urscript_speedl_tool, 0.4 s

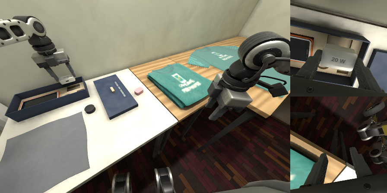R 239 287 206, 0 100 0, -20 0 -98, 45. L -406 283 416, 0 100 0, 86 0 51, 63. Base. Head -6 46. Camera 381, 0 72 70, 100 0 0

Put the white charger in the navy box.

speedl(in_tool([0.000, 0.000, 0.000, 0.00, 0.00, 0.00]), a=5) # right
rq_move(152) # right
speedl(in_tool([0.006, -0.002, -0.002, 0.00, -0.01, -0.03]), a=5) # left
rq_move(132) # left
set_base([0.000, 0.000, 0.000])
set_head([0.00, 0.00])
